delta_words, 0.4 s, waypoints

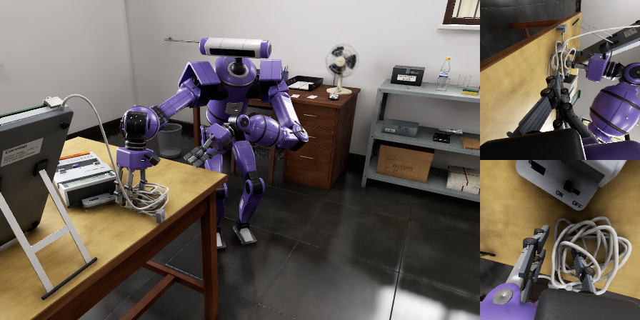R -346 573 996, -10 97 -20, 60 23 77, 53. L -167 510 1168, -68 39 -62, -13 -89 -43, 0. Camera 1376, 0 40 92, 100 -1 0

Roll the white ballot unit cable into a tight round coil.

R right 9 down 2 near 1 cw 7 tipright 8 close 3 L left 52 up 1 near 44 tipnear 7 cw 2 tipright 2
